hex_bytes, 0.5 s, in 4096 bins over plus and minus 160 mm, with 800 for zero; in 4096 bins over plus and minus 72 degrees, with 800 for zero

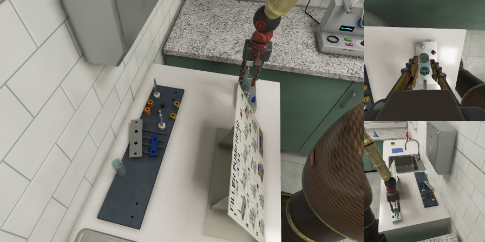R 264 681 715, 2 100 9, 99 0 -16, 35. Base. Camera 779, -1 81 59, 100 1 0

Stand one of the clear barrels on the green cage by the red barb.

8487F68698037687FDC75800800800
